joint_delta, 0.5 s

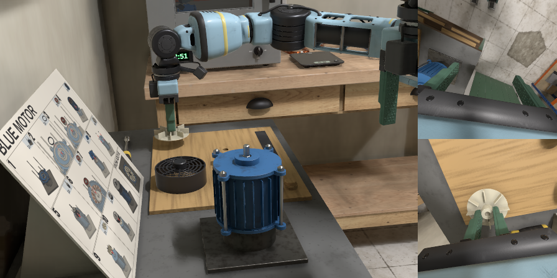R joints 129 51 -107 50 100 -87 10, 606 -533 65, 0 -1 -100, 20 98 -1, 23. L joints 143 36 -82 107 116 -104 75, 431 144 251, 0 0 -100, 0 100 0, 110. Torso joints 379. Base. Camera 837 624 479, -25 -90 -36, -95 29 -6

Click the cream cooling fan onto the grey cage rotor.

R590482503655515436660477 L501500501499501499500500 B500500500
